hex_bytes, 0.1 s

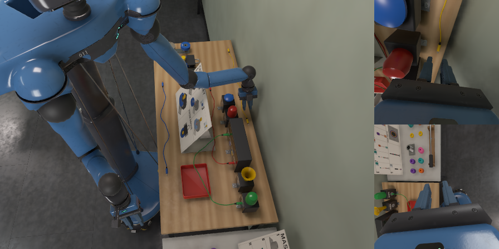R -192 1066 238, 27 90 -34, -95 19 -26, 30. L 336 1259 910, 12 96 -26, 99 -9 10, 23. Base. Camera 1379, 0 85 53, 100 0 0

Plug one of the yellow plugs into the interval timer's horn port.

800800800800800800AD185B8028887CF78D806C02800800800
